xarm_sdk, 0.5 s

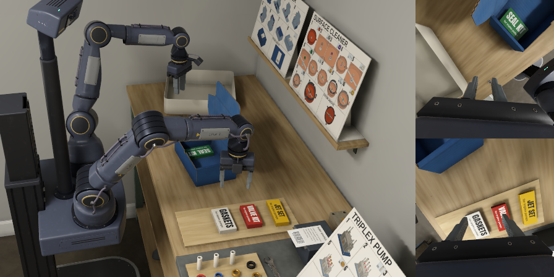R 525 -260 979, 0 1 -100, 95 -31 0, 78. L 462 290 1062, 0 0 -100, -74 -67 0, 30. Base. Camera -1 -1622 2102, 25 80 -54, 96 -27 4
right.set_servo_cartesian([524.8, -260.1, 979.3, -179.7, -0.4, 72.2])
right.set_gripper_position(601)
left.set_servo_cartesian([462.1, 290.3, 1062.0, 179.9, -0.3, -47.9])
left.set_gripper_position(235)
base.move(0.0, 0.0, 0.0)

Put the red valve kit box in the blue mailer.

right.set_servo_cartesian([566.1, -319.5, 951.1, -179.9, -0.3, 87.2])
left.set_servo_cartesian([462.6, 290.0, 1061.8, 179.9, -0.2, -47.9])
base.move(-0.1, -0.2, 0.0)
